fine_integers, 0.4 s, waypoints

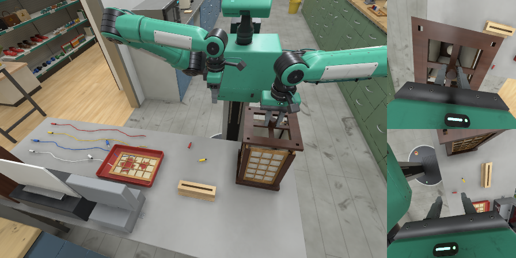R 350 -92 363, 0 1 -100, 100 -1 0, 48. L 445 124 334, 1 0 -100, 0 -100 0, 27. Base. Camera 949 -17 819, -65 -20 -73, -21 97 -8
34988,-9180,36336,-22324,-22017,-176,4845,44467,12408,33409,-31415,-24,-130,2673,0,0,0

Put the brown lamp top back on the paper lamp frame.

35049,-8986,36351,-22343,-22065,-132,4845,44508,12562,33474,-31403,4,5,0,36,-31,-4
